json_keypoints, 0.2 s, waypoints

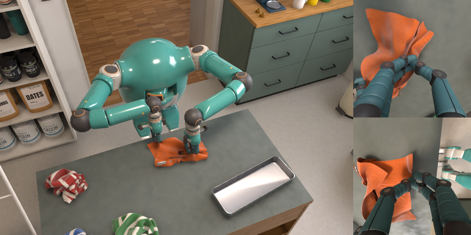R 392 -91 898, 9 1 -100, -100 -1 -9, 0, tips 0 1 144, 12 9 145, -12 3 147. L 515 36 924, 0 1 -100, 97 24 0, 0, tips 0 2 144, 12 2 144, -12 -4 146. Base. Camera 1274 -280 2101, -62 20 -76, 32 95 -1
{"right": {"points": [381.9, -92.1, 1018.0, 402.4, -91.4, 899.4, 382.5, -91.6, 897.6], "thumb": [0.0, 0.7, 144.2], "index": [11.5, 8.9, 144.6], "middle": [-11.5, 3.0, 146.8]}, "left": {"points": [515.9, 34.9, 1044.4, 525.0, 38.0, 924.3, 505.6, 33.2, 924.4], "thumb": [0.0, 2.3, 143.7], "index": [11.5, 1.7, 144.3], "middle": [-11.5, -4.2, 146.1]}, "base": [0.0, 0.0, 0.000]}

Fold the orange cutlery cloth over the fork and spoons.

{"right": {"points": [382.1, -92.1, 1018.1, 402.5, -91.3, 899.4, 382.6, -91.6, 897.7], "thumb": [0.0, 14.9, 136.1], "index": [11.5, 2.4, 141.8], "middle": [-11.5, -11.8, 139.4]}, "left": {"points": [522.0, 35.5, 1044.7, 531.2, 38.4, 924.7, 511.7, 33.9, 924.7], "thumb": [0.0, -2.4, 141.6], "index": [11.5, 3.4, 143.8], "middle": [-11.5, 1.7, 143.8]}, "base": [0.0, -0.1, 0.000]}
